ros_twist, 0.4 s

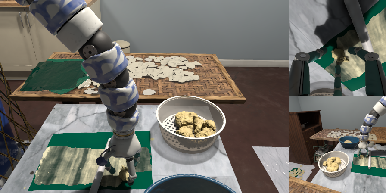R 696 -480 746, 0 0 -100, -41 91 0, 63, tips 0 -39 147, 34 20 147, -34 20 147. Camera 759 -978 1308, -1 86 -51, 100 2 1

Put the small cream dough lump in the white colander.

twist: {linear: {x: 0.000, y: 0.001, z: -0.008}, angular: {x: 0.00, y: 0.00, z: 0.00}}
gripper: {position: 0.063}
thumb: {thumb_x: 0.000, thumb_y: 0.000, thumb_z: 0.000}
index: {index_x: 0.000, index_y: 0.000, index_z: 0.000}
middle: {middle_x: 0.000, middle_y: 0.000, middle_z: 0.000}
